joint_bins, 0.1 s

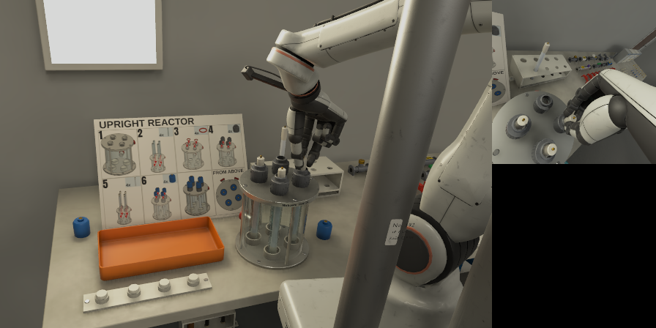R joints -32 -19 133 -62 75 75, 433 87 259, 0 0 -100, 70 -71 0, 7, tips 20 50 176, 34 76 178, 9 79 178, -15 61 79, -31 59 72. Torso joints 494. Base. Camera -405 374 642, 89 -16 -42, -15 -99 7

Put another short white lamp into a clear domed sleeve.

128 128 129 128 128 129 0 128 128 128 128 128 128 128 128 128 128 128 128 128 128 128 128 128 128 128
